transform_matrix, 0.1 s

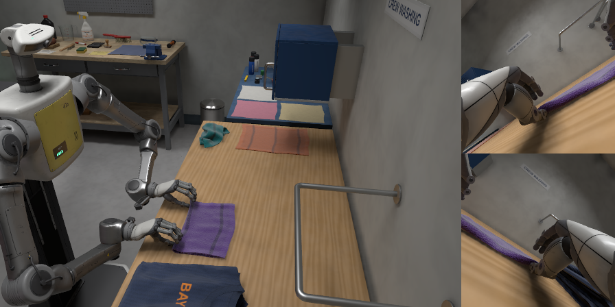R 524 -96 837, 83 0 -56, 56 0 83, 31, tips 15 27 134, 24 73 135, 7 74 135, -12 74 131. L 525 120 837, 83 0 -56, -56 0 -83, 31, tips 15 -27 134, 25 -74 135, 7 -74 135, -12 -74 131. Base. Camera 843 -1001 1749, -12 85 -51, 99 14 1
right matrix: 0.005 0.560 0.829 0.524 1.000 -0.003 -0.003 -0.096 0.001 0.829 -0.560 0.837; gripper: 0.031; thumb: 0.015 0.027 0.134; index: 0.024 0.073 0.135; middle: 0.007 0.074 0.135; ring: -0.012 0.074 0.131
left matrix: -0.003 -0.558 0.830 0.525 -1.000 0.002 -0.002 0.120 -0.001 -0.830 -0.558 0.837; gripper: 0.031; thumb: 0.015 -0.027 0.134; index: 0.025 -0.074 0.135; middle: 0.007 -0.074 0.135; ring: -0.012 -0.074 0.131
base: 0.000 0.000 0.000

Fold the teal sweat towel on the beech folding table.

right matrix: 0.005 0.587 0.810 0.505 1.000 0.000 -0.006 -0.096 -0.003 0.810 -0.587 0.851; thumb: 0.015 0.026 0.134; middle: 0.006 0.074 0.135
left matrix: -0.003 -0.589 0.808 0.506 -1.000 0.002 -0.002 0.120 0.000 -0.808 -0.589 0.851; thumb: 0.014 -0.027 0.134; middle: 0.007 -0.075 0.135
